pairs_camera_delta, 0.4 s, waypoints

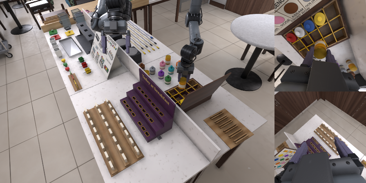R -93 -180 739, -1 99 12, -99 -2 10, 94. L 296 -77 1078, 7 67 74, -98 -10 18, 42. Base. Camera 922, -6 -68 -73

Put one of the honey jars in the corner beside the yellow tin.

R: position x=+0 y=+0 z=+0 rotation rx=+0.0 ry=+0.0 rz=-0.1 | L: position x=-45 y=+103 z=-64 rotation rx=-0.7 ry=-1.8 rz=-1.4 grip=-10
